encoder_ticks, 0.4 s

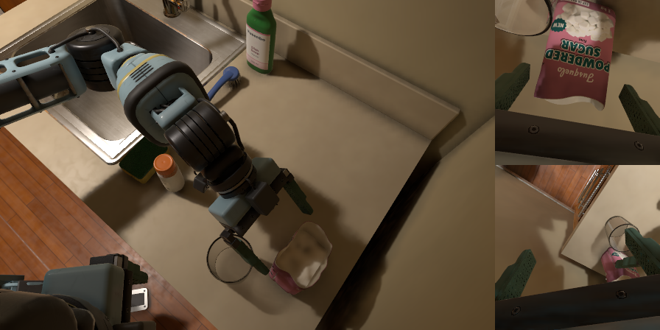R joints 144 16 -90 91 -60 97 -103, 431 -24 268, 0 0 -100, 0 100 0, 110. L joints 100 40 -68 101 70 -58 15, 615 96 131, 52 -52 -68, 71 71 0, 110. Torso joints 431. Camera 547 -14 611, 5 45 -89, 99 -11 0
3690,2228,1025,3086,1361,3156,881,110,3184,2498,1272,3196,2849,1386,2220,110,431

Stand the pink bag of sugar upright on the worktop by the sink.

3690,2228,1025,3086,1361,3156,881,110,3156,2422,1251,3103,2806,1426,2202,110,431
